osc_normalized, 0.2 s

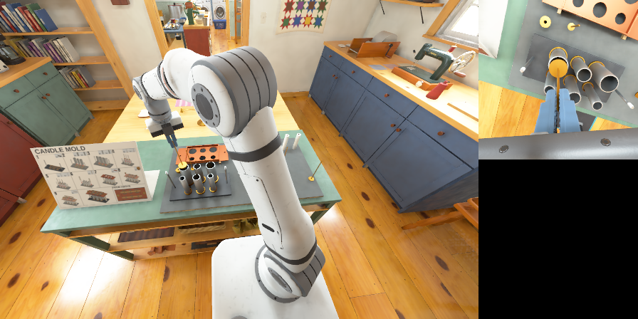R 497 343 296, 1 0 -100, 41 -91 0, 3. Base. Head -7 49. Camera 1 141 739, 65 -8 -75, -12 -99 0

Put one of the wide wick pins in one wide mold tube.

[0.001, 0.001, -0.070, 0.000, 0.000, 0.000, 1.00, 0.000, 0.000, 0.000, 0.000, 0.000]
